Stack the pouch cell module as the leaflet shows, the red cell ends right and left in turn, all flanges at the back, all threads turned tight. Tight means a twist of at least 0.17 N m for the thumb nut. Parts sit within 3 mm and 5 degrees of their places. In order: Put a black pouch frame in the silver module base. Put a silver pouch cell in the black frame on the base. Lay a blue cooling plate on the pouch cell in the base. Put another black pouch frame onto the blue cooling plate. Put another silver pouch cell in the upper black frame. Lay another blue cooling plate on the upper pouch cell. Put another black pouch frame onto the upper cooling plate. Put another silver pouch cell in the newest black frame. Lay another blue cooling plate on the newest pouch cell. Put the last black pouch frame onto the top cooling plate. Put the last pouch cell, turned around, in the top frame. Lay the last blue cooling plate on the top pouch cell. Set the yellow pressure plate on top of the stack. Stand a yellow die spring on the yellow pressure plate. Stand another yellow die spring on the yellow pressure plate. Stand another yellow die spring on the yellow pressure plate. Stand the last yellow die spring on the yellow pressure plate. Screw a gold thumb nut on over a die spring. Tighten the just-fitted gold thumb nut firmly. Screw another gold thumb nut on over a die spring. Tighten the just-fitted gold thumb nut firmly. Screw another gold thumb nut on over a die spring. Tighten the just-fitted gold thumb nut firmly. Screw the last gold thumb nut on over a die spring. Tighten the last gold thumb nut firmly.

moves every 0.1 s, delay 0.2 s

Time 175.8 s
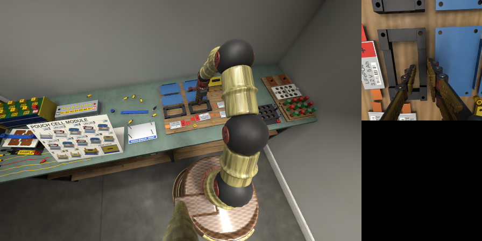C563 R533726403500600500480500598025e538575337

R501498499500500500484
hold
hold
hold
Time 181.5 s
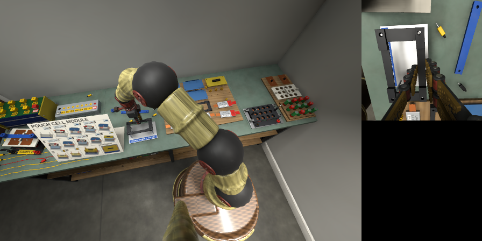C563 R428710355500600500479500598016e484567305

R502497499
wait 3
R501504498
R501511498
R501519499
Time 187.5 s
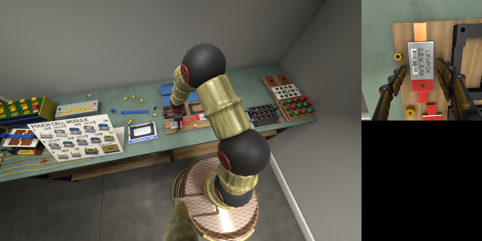C563 R493728357500600500480500598059e512564317

hold
R501498499500500500495
hold
hold
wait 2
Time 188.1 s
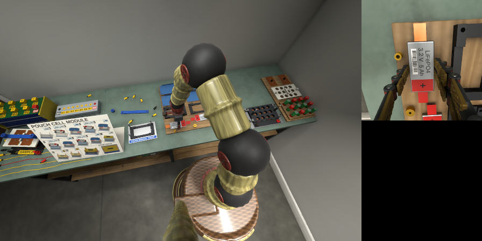C563 R493728357500600500480500598054e512564317

hold
hold
R501490499
R501481499
R501469500
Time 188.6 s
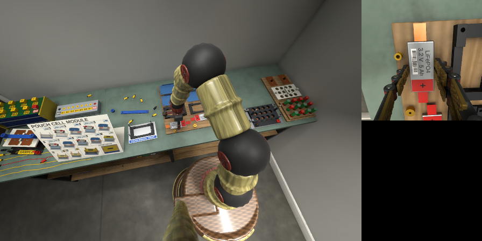C563 R493728357500600500480500598054e513563316

R501459499
R497450499
R492448497
R479455495
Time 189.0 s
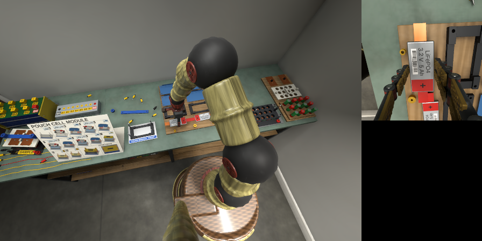C563 R493712357500600500480500598054e517553307

R466467493
R451481490
R440491489
R435497486500499501500
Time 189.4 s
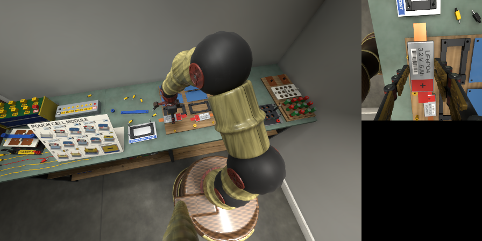C563 R479698355500600500480500598054e513547299

R434498486
R435498486
R437498486
R443500487
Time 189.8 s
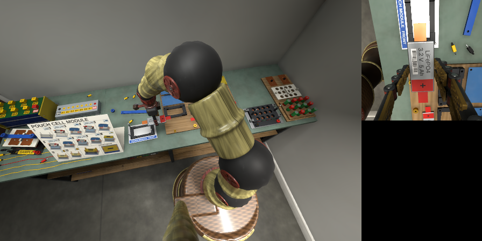C563 R452698350501600500479500598054e501551297

R452502489500499501500
R467510493
R481516496
R492518498
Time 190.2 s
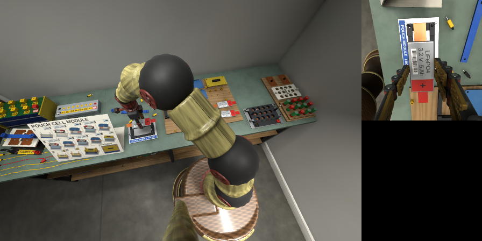C563 R432700346501600500478500598054e490557297

R499515499
R502509498
hold
hold
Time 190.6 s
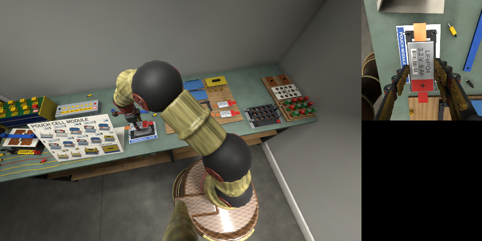C563 R430707345500600500478500598054e486561299

hold
R501504500
R501511500
R502519499
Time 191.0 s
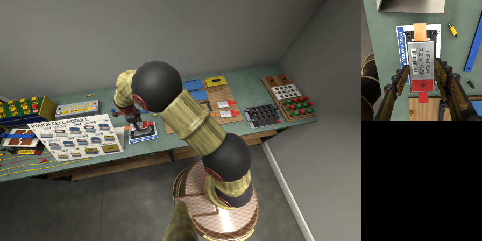C563 R429707345500600500478500598054e486562299

R501524499
R501526499
R501526499
R501519499
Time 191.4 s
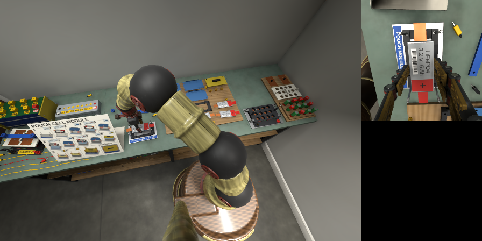C563 R430718345500600500478500598054e482568302

R502512499
R501504500
hold
R501498499
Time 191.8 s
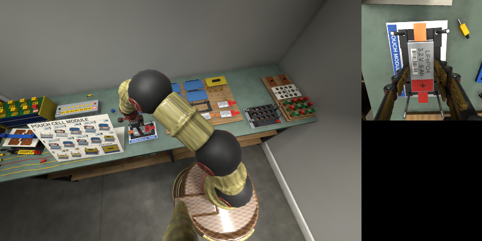C563 R430724345500600500478500598054e480572304

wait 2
R501498499500500501500
R501499500499500502500
R501500500
R502501500
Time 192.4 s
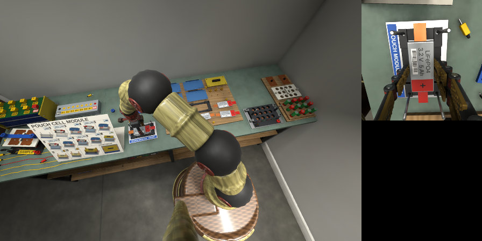C563 R430725345499600500478500598054e480572305

R501503499500500501500
R501503499
R501503499
R501503499
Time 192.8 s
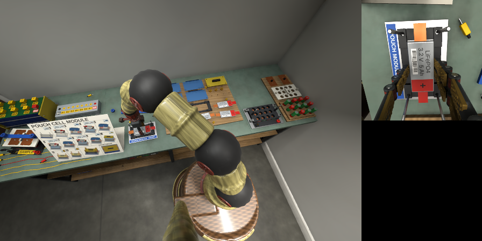C563 R430726345498600499478501598054e480573305

hold
hold
hold
hold
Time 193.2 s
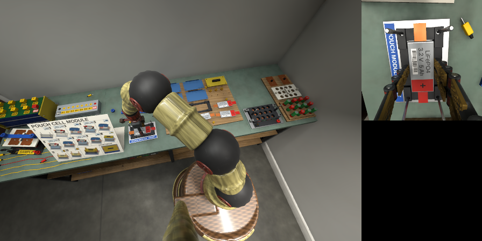C563 R430728345498600499478500598054e480574306

hold
hold
hold
hold
R501498499500500500510
R501498499500500500507
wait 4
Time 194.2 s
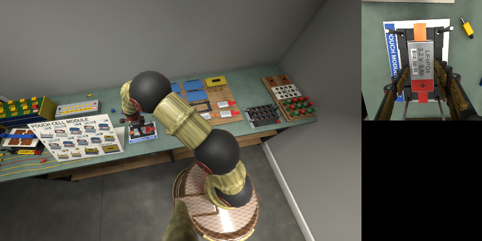C563 R430728345498600499478500598058e480574306

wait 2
R501490499
R501481499
R501467500
R502459499
